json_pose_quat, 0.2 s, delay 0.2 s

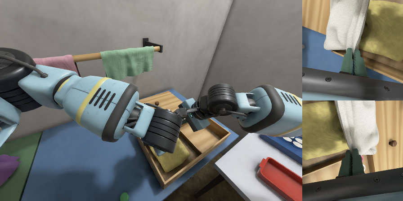R 510 -119 125, 32 39 -87, 76 44 48, 3. L 444 -5 124, 49 8 -87, -76 -45 -47, 5. Base. Head 0 38. Camera 215 0 481, 79 0 -61, 0 -100 0
{"right": {"position": [0.510, -0.119, 0.125], "rotation": [0.049, 0.465, 0.846, 0.255], "gripper": 0.003}, "left": {"position": [0.444, -0.005, 0.124], "rotation": [0.167, -0.829, 0.496, -0.198], "gripper": 0.005}, "base": [0.000, 0.000, 0.000], "head": [0.001, 0.661]}

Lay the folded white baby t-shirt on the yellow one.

{"right": {"position": [0.472, -0.142, 0.087], "rotation": [0.044, 0.467, 0.849, 0.244], "gripper": 0.006}, "left": {"position": [0.406, -0.027, 0.086], "rotation": [0.155, -0.830, 0.499, -0.192], "gripper": 0.000}, "head": [0.001, 0.663]}
